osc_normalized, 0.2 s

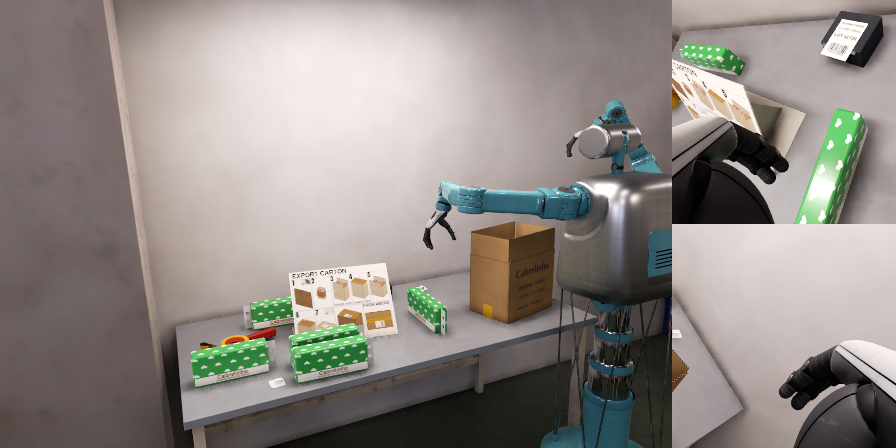R 400 -243 1437, 8 3 -100, 94 34 9, 78, tips 15 0 124, 21 93 125, 4 93 125. L 458 438 1122, -22 -31 -93, -50 -78 38, 83, tips 15 3 124, 22 -96 125, 4 -96 125. Base. Camera -1096 1491 1607, 92 -34 -21, -36 -93 -5

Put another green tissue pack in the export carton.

[0.000, 0.000, 0.000, 0.000, 0.000, 0.000, -0.62, 0.000, 0.000, 0.000, 0.000, 0.000, 0.000, 0.000, 0.000, 0.000, 0.068, 0.092, -0.225, 0.010, -0.011, 0.217, -0.73, 0.000, 0.000, 0.000, 0.000, 0.000, 0.000, 0.000, 0.000, 0.000, 0.000, 0.000, 0.000]
